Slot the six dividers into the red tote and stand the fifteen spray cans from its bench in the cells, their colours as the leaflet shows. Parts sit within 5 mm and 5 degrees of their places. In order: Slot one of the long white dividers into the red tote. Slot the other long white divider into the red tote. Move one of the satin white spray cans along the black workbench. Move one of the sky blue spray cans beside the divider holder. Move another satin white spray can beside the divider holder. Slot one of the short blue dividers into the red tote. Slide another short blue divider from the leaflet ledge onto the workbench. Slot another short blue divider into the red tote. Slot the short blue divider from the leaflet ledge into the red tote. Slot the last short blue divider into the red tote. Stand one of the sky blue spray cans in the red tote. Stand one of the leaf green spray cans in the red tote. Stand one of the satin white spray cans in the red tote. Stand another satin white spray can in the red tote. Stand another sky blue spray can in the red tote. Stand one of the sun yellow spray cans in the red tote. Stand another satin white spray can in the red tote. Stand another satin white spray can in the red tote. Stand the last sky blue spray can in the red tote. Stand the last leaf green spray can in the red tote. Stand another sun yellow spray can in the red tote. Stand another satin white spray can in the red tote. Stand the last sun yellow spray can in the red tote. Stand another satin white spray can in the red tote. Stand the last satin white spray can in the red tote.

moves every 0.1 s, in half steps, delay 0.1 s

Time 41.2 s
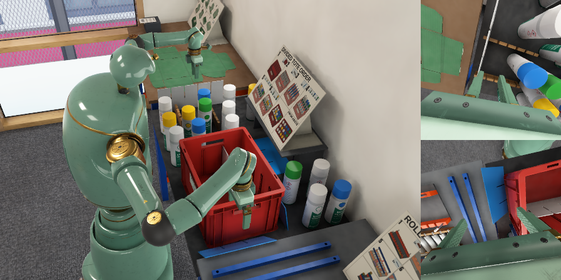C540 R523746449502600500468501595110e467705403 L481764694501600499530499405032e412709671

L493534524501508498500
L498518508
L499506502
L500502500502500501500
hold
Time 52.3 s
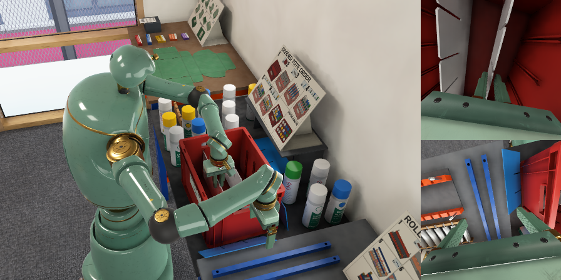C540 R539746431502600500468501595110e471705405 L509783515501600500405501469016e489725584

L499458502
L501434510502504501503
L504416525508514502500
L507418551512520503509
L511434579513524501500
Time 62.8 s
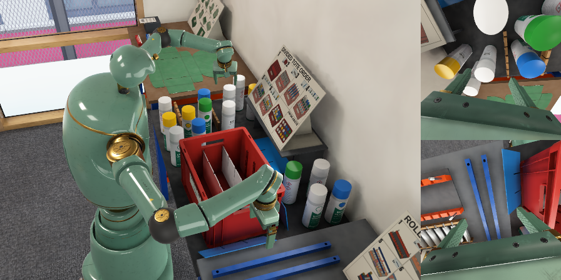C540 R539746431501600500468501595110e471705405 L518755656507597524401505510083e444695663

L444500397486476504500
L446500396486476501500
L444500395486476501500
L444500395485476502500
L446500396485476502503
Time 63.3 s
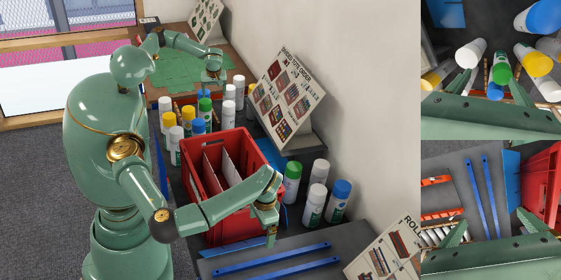C540 R539746431502600500468501595110e471705405 L503755629503599513401504488083e444696663

L446500396487478502500
L444500397487478502500
L452502411487480502500
L464500432490484501500
L476500458492490502500
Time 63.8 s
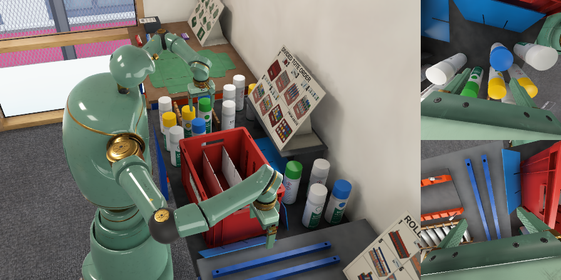C540 R539746431502600500468501595110e471705405 L490755603501600503405502468086e449698661

hold
hold
hold
L500522493497500501500
L499546486
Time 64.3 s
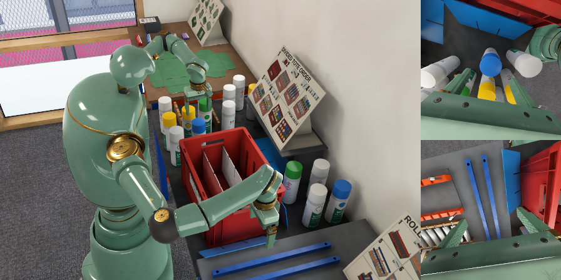C540 R539746431502600500468501595110e471705405 L488755600500600500406500465086e450700661

L499566490498498499500
L499572497498498499500
L497560501
L498542499500500500460e505514499
L498522499500500500460
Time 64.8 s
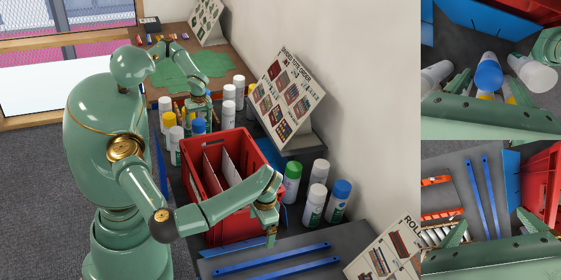C540 R539746431502600500468501595110e471706405 L488772598500600499407499464084e452707660

L498506499500500500460
L497504501500500500490
L497504501500500500490
L497504501500500500490
hold
hold
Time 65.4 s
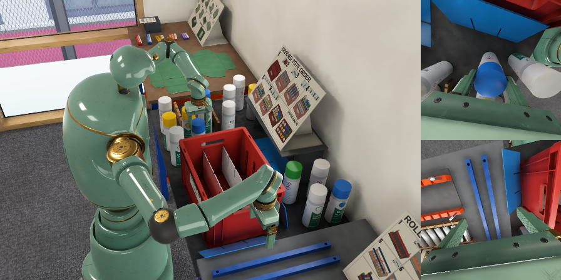C540 R539746431502600500468501595110e471706405 L488773598500600499406500465064e452707660

hold
L497478501
L499448502500502500500
L502414501
L500394500
L500388500500500500500
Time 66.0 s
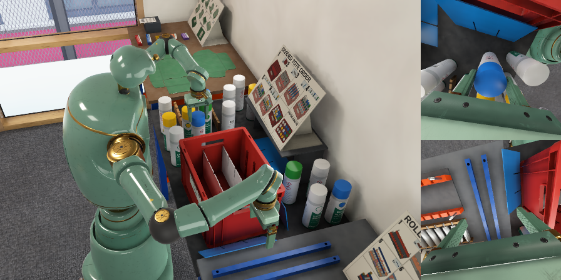C540 R539746431502600500468501595110e471706405 L488761598500600499406499465064e451702660

L500388500
L499388502
L499388506
L500394519501502498500
L501400538
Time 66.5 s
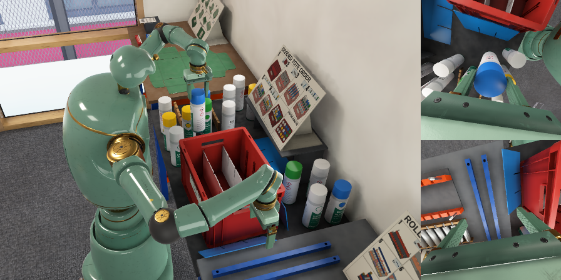C540 R539746431502600500468501595110e471706405 L488731599499600499406499466064e448689659

L498414562
L498432582
L499452597
L497468603
L497482607503502499500
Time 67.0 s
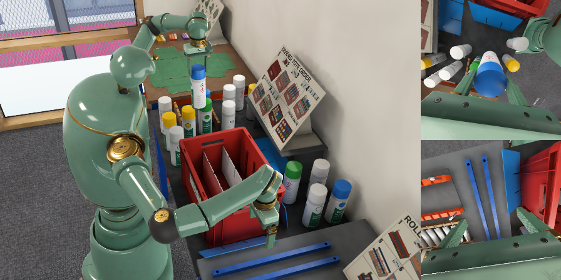C540 R539746431502600500468501595110e471706405 L488713619500600498406499466063e436682662

L496492609
L496496609
L498496610500500500500
L498496610
L496500609
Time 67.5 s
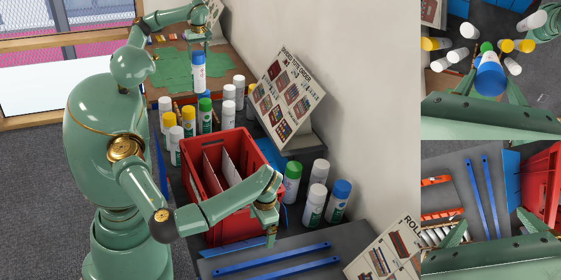C540 R539746431502600500468501595110e471706405 L488712649499600498406499467063e424685666

L497508607503502499500
L497516607
L496532600
L497550591
L497572575
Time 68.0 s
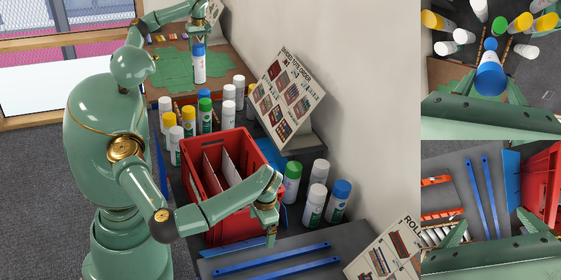C540 R539746431502600500468501595110e471706405 L487720679500600499405499468063e420689668

L496588554
L496598530
L498602511500502500500
L497604501
L497604501
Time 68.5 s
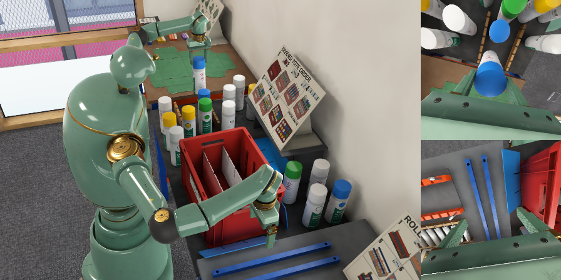C540 R539746431502600500468501595110e471706405 L487747686500600500405500469063e417701670

L497604501
L497600498
L497584498
L497562498
L498540499
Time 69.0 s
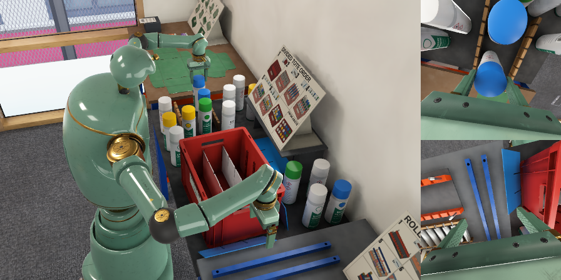C540 R539746431502600500468501595110e471706405 L487770686500600499405500469063e417706671

L498524499
L498510499
hold
hold
L499498502500500500500
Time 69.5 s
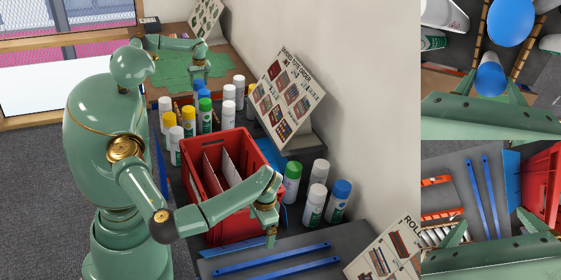C540 R539746431502600500468501595110e471706405 L487773686499600500405499469063e418707671

hold
hold
hold
L498496499
hold
L500496500
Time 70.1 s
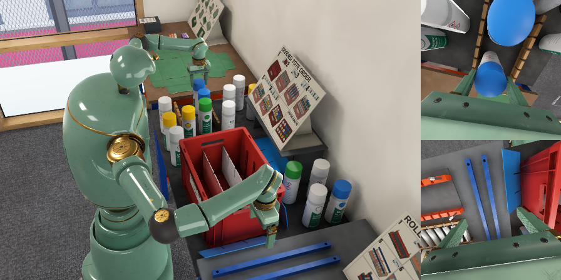C540 R539746431502600500468501595110e471706405 L487773686499600500405499469063e418707671

hold
L500496500500500500517
L498498499
hold
hold
hold
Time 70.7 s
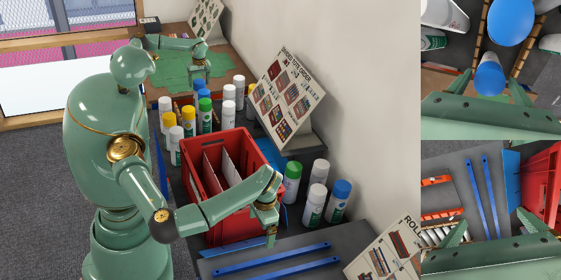C540 R539746431502600500468501595110e471706405 L487773686499600500405499469080e418707671

L500486500
L497466501
L495444492500496500500
L494430475502490501500
L489438447505484503500
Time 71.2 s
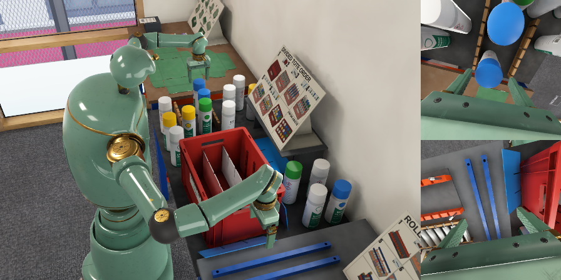C540 R539746431502600500468501595110e471706405 L486764685499600500406500467080e416706671

L483462415506478506500
L478482396506476506500
L476490391503476506503
L475492390503474506500
L475494390503474506500
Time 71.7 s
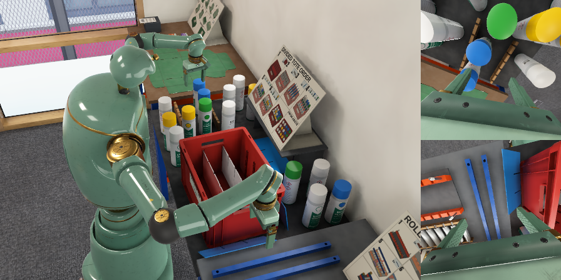C540 R539746431502600500468501595110e471706405 L481756658494600505416498446083e414706671

L475496390502476504500
L476498388502476504500e534480497
L476498388503476506500e546474493
L476498388503476506500e559470491
L477500389501476505500
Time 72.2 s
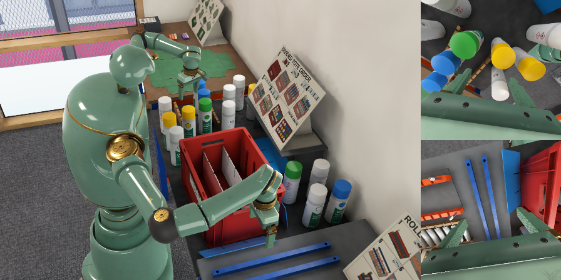C540 R539746431501600500468501595110e471706405 L474755629489599508430498428083e424700670

L476498388501476505503
L473498389502476504500
L474500387504476505500
L476500388503478506500
L476500391501478505500
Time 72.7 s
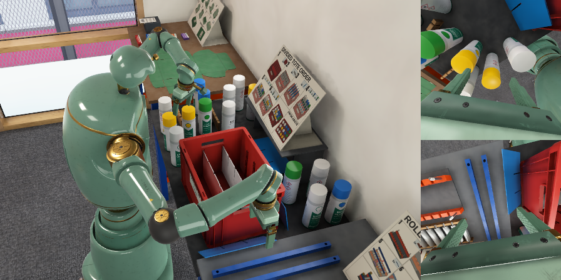C540 R539746431502600499468501595110e471706405 L468755599484598510447500415086e450695660

L477500405500480504500
L481500426501484503500
L488500453499490502500
L493500480
hold
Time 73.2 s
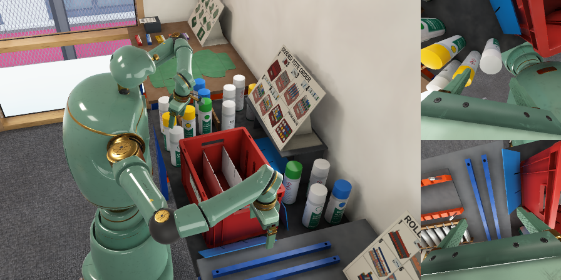C540 R539746431502600500468501595110e471706405 L465755583481598509458500409086e465696649

L498500499
hold
L500514500
L499536502502498501500
L501556503e509524496
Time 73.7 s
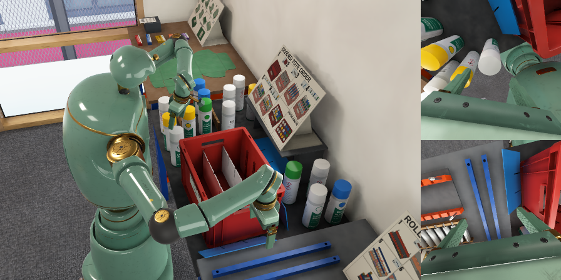C540 R539746431502600500468501595110e471706405 L464759583480598508459499409086e466699649

L502568501
L502562501
L499546502500500500460
L499526502500500500460
L500510500500500500460
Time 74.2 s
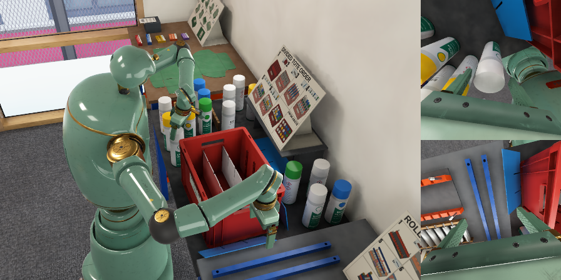C540 R539746431502600500468501595110e471706405 L465772583479597509459500409066e467705649

L498504499500500500490
L498504499499500497490
L498504499499500497490
hold
hold
hold
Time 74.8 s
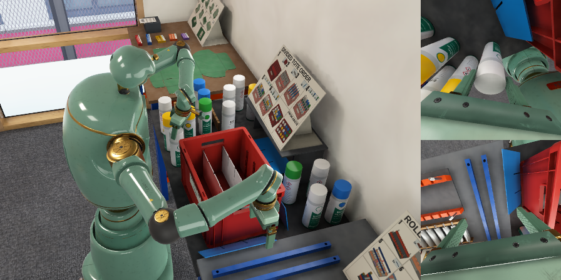C540 R539746431502600500468501595110e471706405 L465773583480597509459500409064e468706648

L499478502498502499500
L499448502499504497500
L499416502501504498500
L501396503500506500500
L504390509500508500500
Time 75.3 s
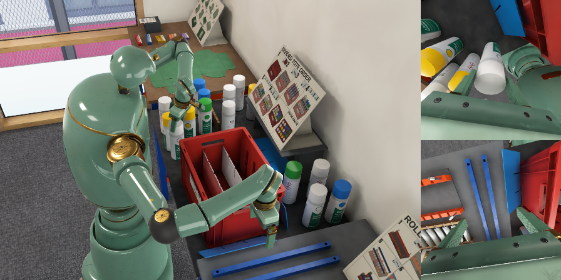C540 R539746431502600500468501595110e471706405 L465757584480598509456500410064e465696649

L508392518501510498500
L512396530500510500500
L518402541500510500500
L524410554500510500500
L528418563501510498500
